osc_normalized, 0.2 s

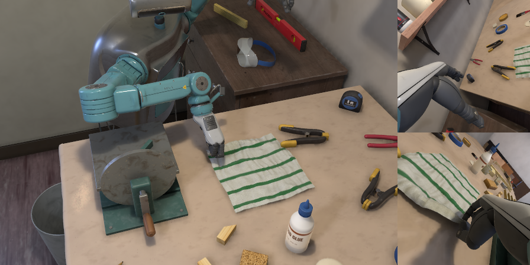R 489 -355 22, -4 3 -100, 70 -71 -5, 0, tips 18 40 106, 20 54 107, 6 45 62. L 534 -6 354, 0 0 -100, -100 0 0, 96, tips 15 12 123, 21 -106 124, 4 -106 125. Camera 784 -1177 902, -28 68 -67, 93 38 -1

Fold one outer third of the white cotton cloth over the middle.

[0.036, -0.043, 0.080, 0.096, 0.091, 0.000, 1.00, 0.000, 0.000, 0.000, 0.000, 0.000, 0.000, 0.000, 0.000, 0.000, 0.000, 0.000, 0.000, 0.000, 0.000, 0.000, -1.00, 0.000, 0.000, 0.000, 0.000, 0.000, 0.000, 0.000, 0.000, 0.000]
